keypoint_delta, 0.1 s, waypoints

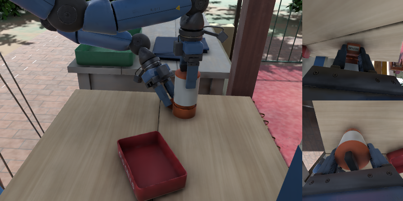R 113 332 701, 0 100 0, 12 0 -99, 75. L 73 434 739, 49 70 -51, 72 0 70, 32. Base. Camera 457, 0 51 86, 100 -1 0

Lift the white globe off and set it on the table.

R500496500501499492498499507 L499500500478500478524500522 B500500500
